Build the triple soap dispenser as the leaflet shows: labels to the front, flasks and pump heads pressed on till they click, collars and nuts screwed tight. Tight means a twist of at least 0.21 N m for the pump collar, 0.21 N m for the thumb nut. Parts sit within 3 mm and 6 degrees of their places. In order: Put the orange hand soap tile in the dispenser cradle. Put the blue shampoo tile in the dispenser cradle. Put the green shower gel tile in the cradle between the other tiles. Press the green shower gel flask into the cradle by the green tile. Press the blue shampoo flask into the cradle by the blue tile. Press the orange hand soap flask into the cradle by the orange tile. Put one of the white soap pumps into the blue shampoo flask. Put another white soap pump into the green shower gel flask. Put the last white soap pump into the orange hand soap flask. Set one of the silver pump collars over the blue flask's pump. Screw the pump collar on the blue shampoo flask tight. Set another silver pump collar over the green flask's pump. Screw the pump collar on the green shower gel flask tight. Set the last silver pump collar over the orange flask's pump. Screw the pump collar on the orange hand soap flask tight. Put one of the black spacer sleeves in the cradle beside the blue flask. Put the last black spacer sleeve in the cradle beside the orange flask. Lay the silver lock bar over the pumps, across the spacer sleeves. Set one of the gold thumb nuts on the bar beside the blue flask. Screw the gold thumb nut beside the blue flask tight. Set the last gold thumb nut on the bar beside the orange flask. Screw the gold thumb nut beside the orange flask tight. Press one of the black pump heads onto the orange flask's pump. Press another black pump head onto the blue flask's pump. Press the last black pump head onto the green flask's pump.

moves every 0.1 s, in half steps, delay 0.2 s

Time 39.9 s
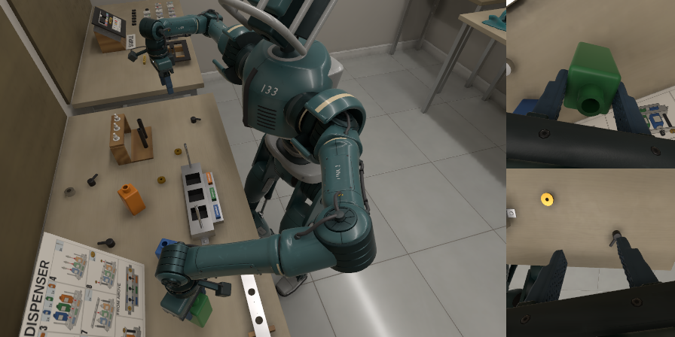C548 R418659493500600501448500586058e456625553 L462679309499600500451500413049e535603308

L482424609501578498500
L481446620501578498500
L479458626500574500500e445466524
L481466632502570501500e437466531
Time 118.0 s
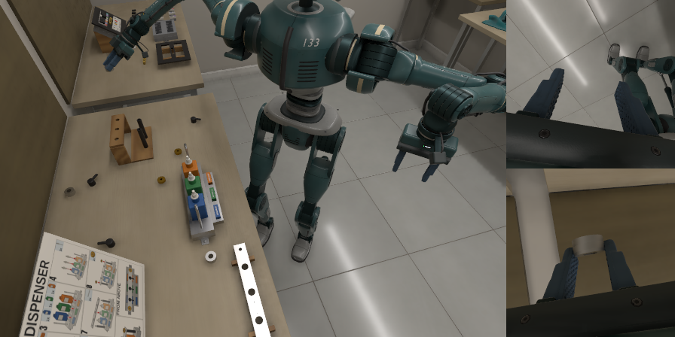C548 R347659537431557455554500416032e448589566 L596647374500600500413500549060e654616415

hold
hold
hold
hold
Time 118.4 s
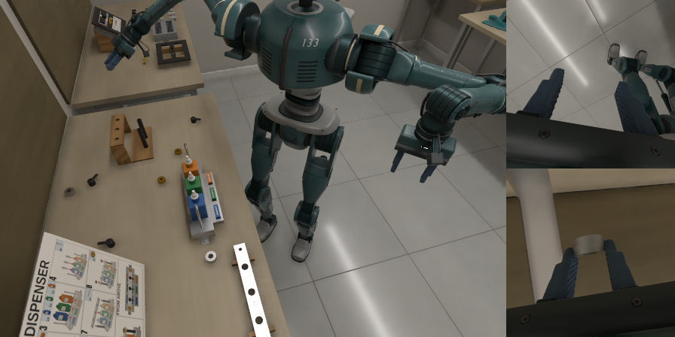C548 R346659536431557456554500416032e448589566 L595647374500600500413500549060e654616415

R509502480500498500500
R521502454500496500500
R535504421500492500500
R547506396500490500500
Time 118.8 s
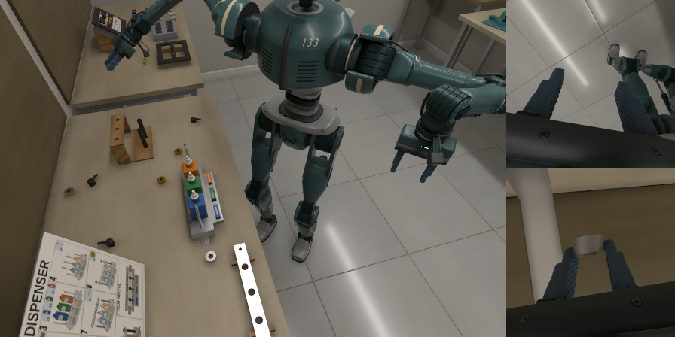C548 R348659533432557455555500417032e449588566 L595647374500600500413500549060e654616415

R554508379500488500500
R558510372500486500500
R559508368500486500500
R559508368500486500500
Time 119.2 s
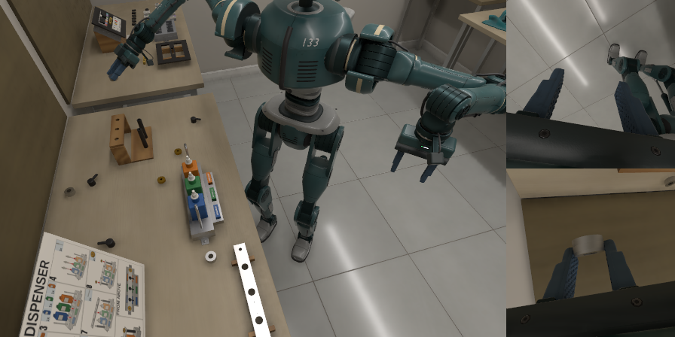C548 R358661511435557450561500421032e449588566 L595647374500600500413500549060e654616415

R560510369500486500500
R559510370499486497500
R560508369499486497500e443522468
R562508370500486500500e438532460
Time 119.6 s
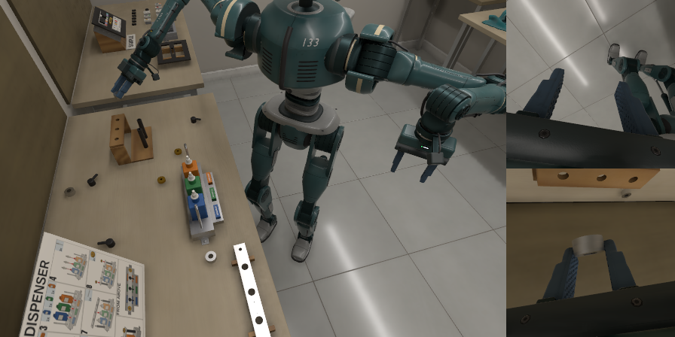C548 R371663482440557444569501428032e440589561 L595647374500600500413500549060e654616415

R565506369500486500500e432538450
R567506373500484500500
R571504375500484500500
R576504378500484500500
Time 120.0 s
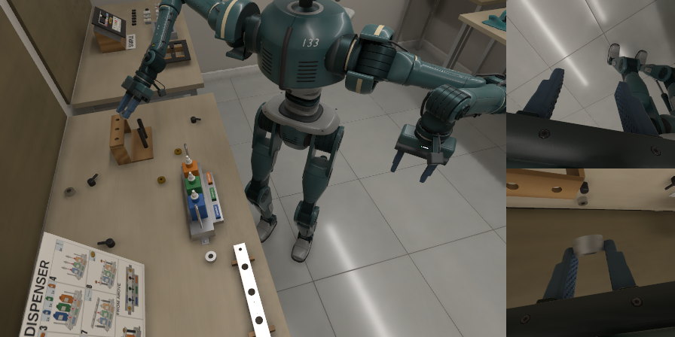C548 R385664454447558438576500435032e425597550 L595647374500600500413500549060e654616415

R582502379500484500500
R586500383498482499500
R591498388498480499500
R598494392500480500500e464558393
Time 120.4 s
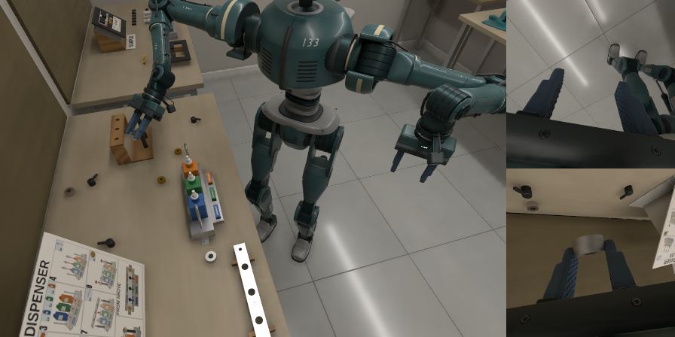C548 R402665428455558432583500445032e412610532 L595647374500600500413500549060e654616415

R604492400500480500500e473550389
R610490406499478502500
R616490409499478502500
R615490411500478500500
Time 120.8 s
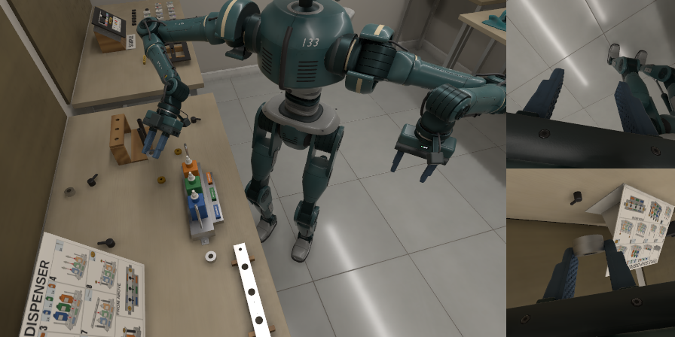C548 R423664406466558426591500458032e407621508 L595647374500600500413500549060e654616415

R606506422500478500500
R588524437498482499500
R556540462498490499500
R522544485
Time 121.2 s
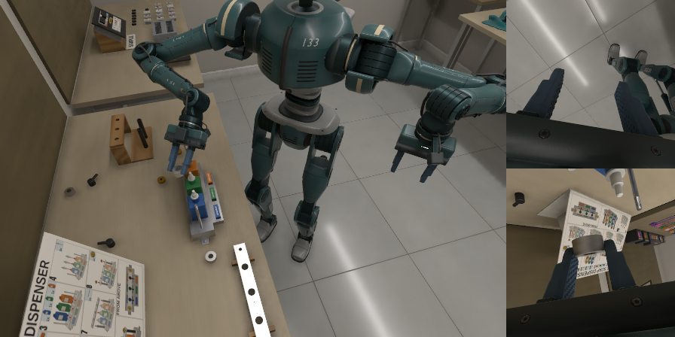C548 R446664388477558421596500472032e410630485 L595647374500600500413500549060e654616415

R506530497500498500500
hold
hold
hold
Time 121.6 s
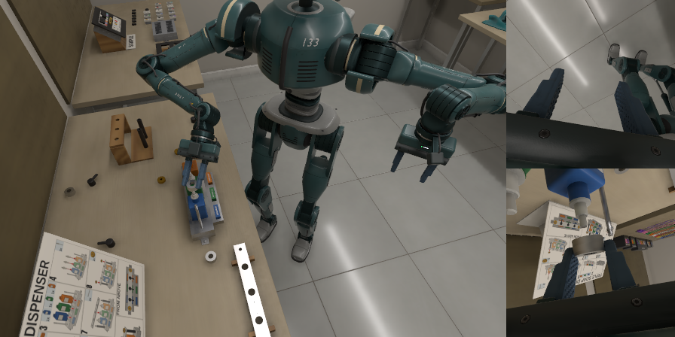C548 R452671385480557421597500475032e412634482 L595647374500600500413500549060e654616415

R498512499
R497526498498500499500
R497534498
R498534499
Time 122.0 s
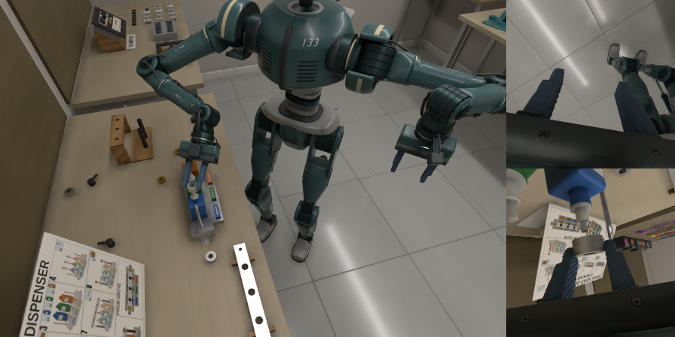C548 R451674385480557420597500476032e412635483 L595647374500600500413500549060e654616415

R500532500
R500530500
R500518500
hold
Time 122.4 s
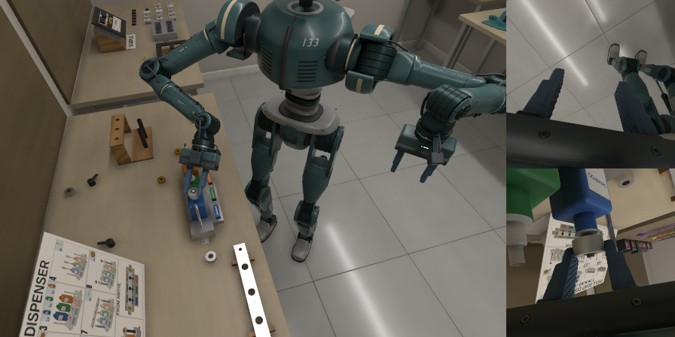C548 R451681384480557420597500475032e413639484 L595647374500600500413500549060e654616415

R499502502
hold
hold
R499502502502500501512
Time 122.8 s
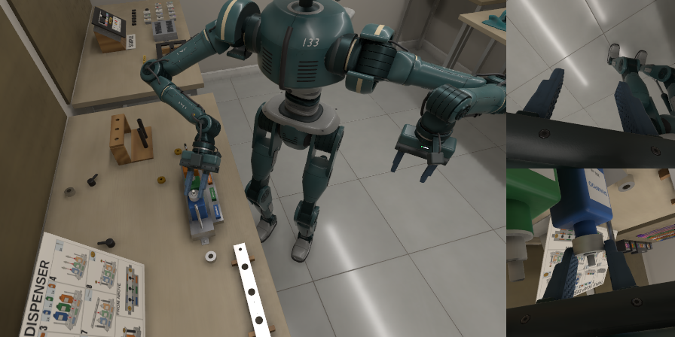C548 R451682384480557420597499476032e413639484 L595647374500600500413500549060e654616415

hold
hold
hold
R501498498501500498500
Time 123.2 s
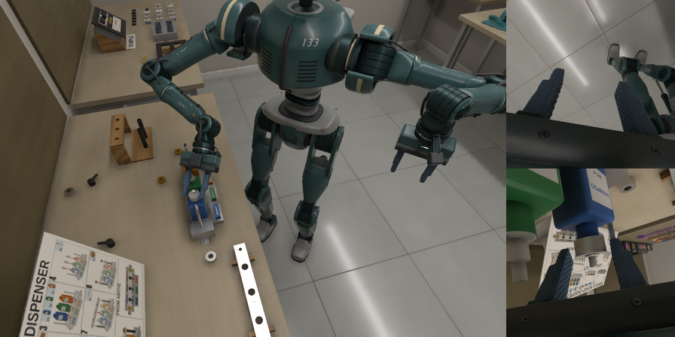C548 R451682385480557421597500476044e413639484 L595647374500600500413500549060e654616415

R500502500512500495500
R500504500526500494500
R500504500539500492500
R501506503545500489500
R500506504546500487500
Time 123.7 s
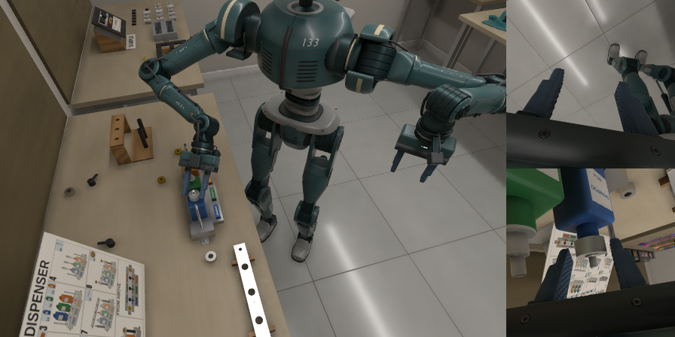C548 R451682385482568429597500475044e413635479 L595647374500600500413500549060e654616415

R502504505546500487500
R502502505548500488500
R503502506548500488500
R503500506546500487500
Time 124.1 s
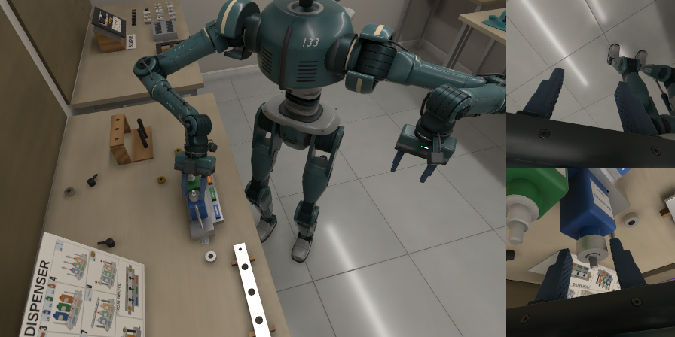C548 R451684385489589455597500475044e414628468 L595647374500600500413500549060e654616415

R503500506545500489500
R502500505540500490500e524480449
R503498504533502491500
R501498503519502495500
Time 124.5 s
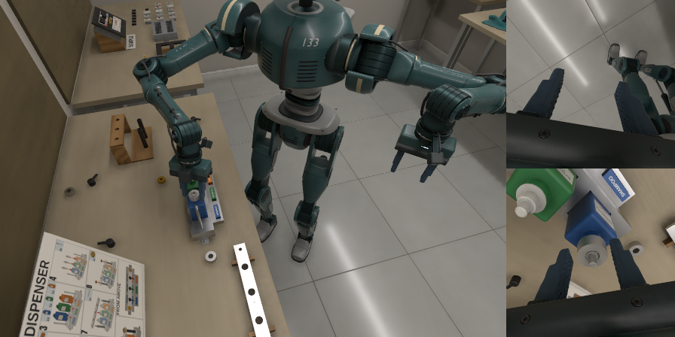C548 R451684386497599488597500476044e419624457 L595647374500600500413500549060e654616415

R502500501508500498500
hold
hold
R498504499499500502500
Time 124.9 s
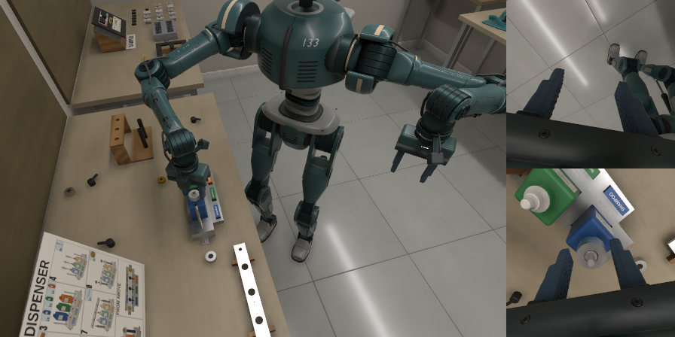C548 R452684387500600501597500475044e421624454 L595647374500600500413500549060e654616415

R498506499499500502486
R500506500
hold
hold
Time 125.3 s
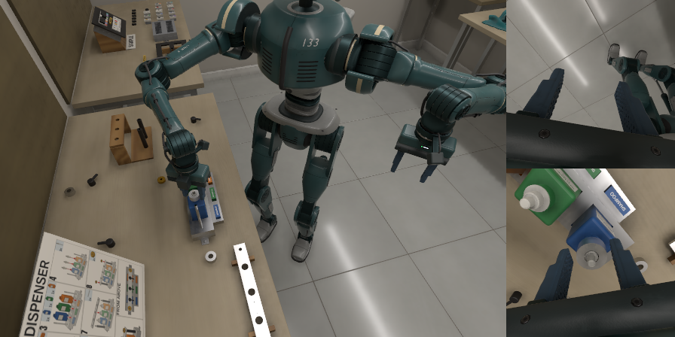C548 R451684387500600500597500475039e421624454 L595647374500600500413500549060e654616415

R500500500500504500500
R500500500500526500500
R500500500499550502500
R500502500499574502500
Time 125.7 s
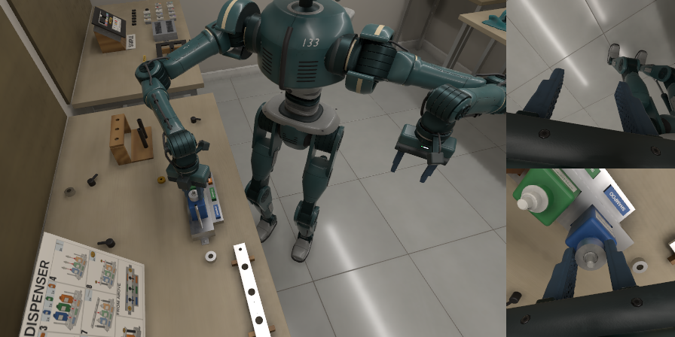C548 R452685386500600500596500472032e421624454 L595647374500600500413500549060e654616415

R500502500499592502500
R498502499499600502500
R500502500499600502500
R499502502499602502500
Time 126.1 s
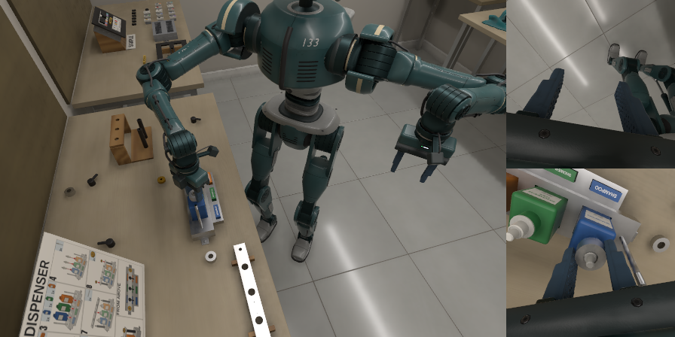C548 R452685386499600500565500424032e422627454 L595647374500600500413500549060e654616415

R499502502499602502500e502506501
R500502500500600500500
R500502500500602500500
R499502502499602502500
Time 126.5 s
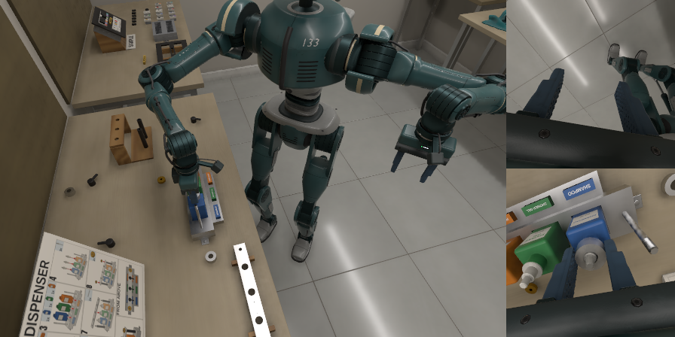C548 R452685386499600500496500400032e422629455 L595647374500600500413500549060e654616415

R499502502499602502500
R502502501500600500500
R502502501500600500500
R502502501499602502500e502508501
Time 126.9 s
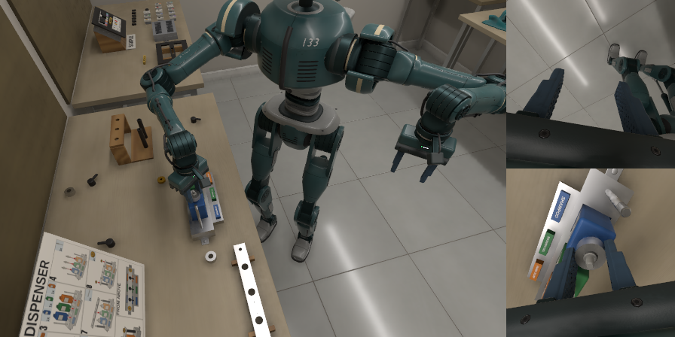C548 R451685386499600500429500430032e423632455 L595647374500600500413500549060e654616415

R500502500499600502500
R500502500500600500500
R500502500500602500500
R502502501499602502500
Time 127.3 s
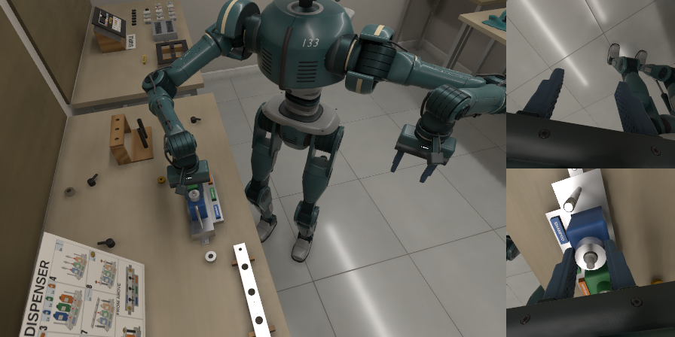C548 R451685386500600501400500497032e424634455 L595647374500600500413500549060e654616415

R502502501499602502500
R502502501499600502500
R502502501499600502500e506512501
R502502501500602500500
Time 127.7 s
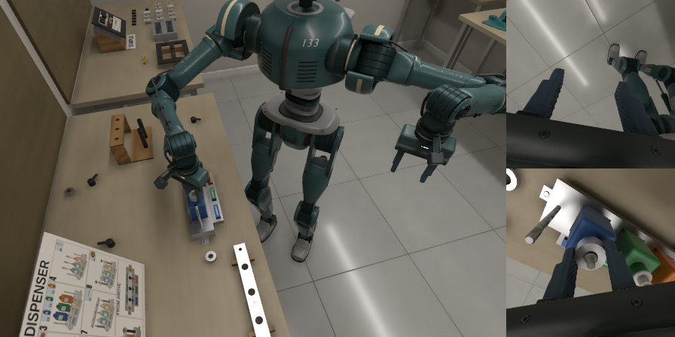C548 R451685386500600500425500566032e426639456 L595647374500600500413500549060e654616415

R502502501500600500500
R502502501499600502500
R502502501499602502500
R502502501500602500500
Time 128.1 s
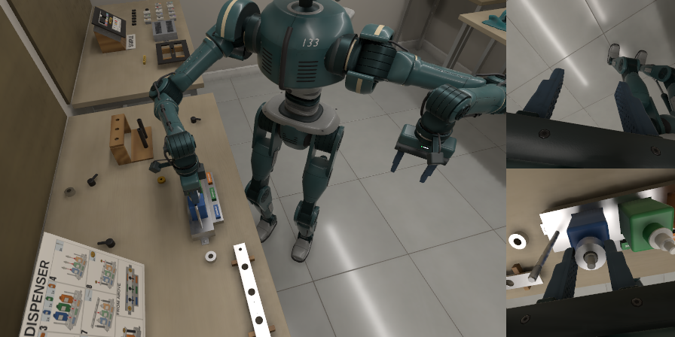C548 R451685386500600500489500599032e428642456 L595647374500600500413500549060e654616415

R502502501500598500500e512516500
R500500500500580500500
R500500500500558500500
R500500500500532500500
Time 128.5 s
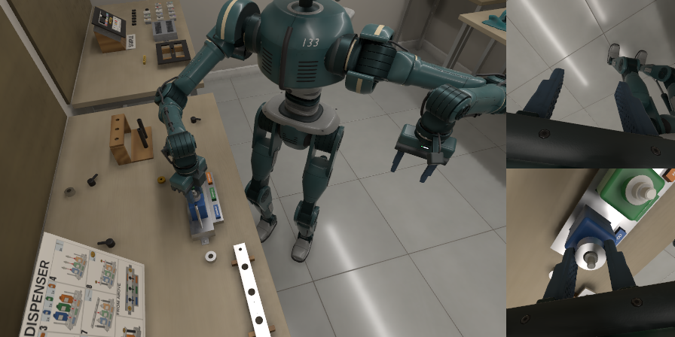C548 R452685386500600500558500581031e430646456 L595647374500600500413500549060e654616415

hold
hold
R500500500500500500508
hold
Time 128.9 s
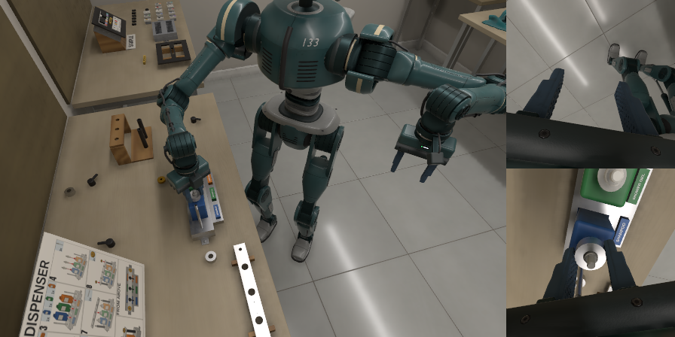C548 R451685386500600500573500568031e431647456 L595647374500600500413500549060e654616415

hold
R500500500
R500500500500494500500
R500500500500470500500
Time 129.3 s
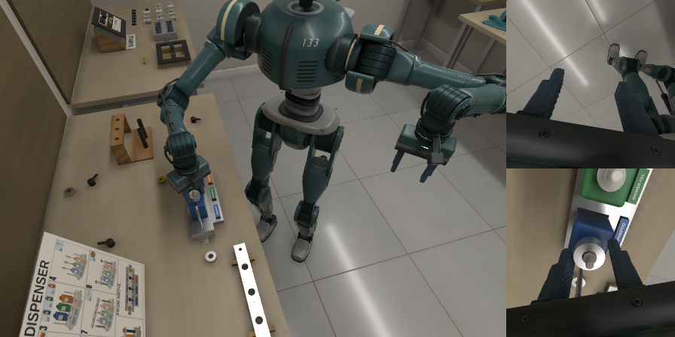C548 R452685386500600500573500568039e431647456 L595647374500600500413500549060e654616415

R500500500500442500500
R500500500501416498500
R500500500501396498500
R500500500500386500500e482472499
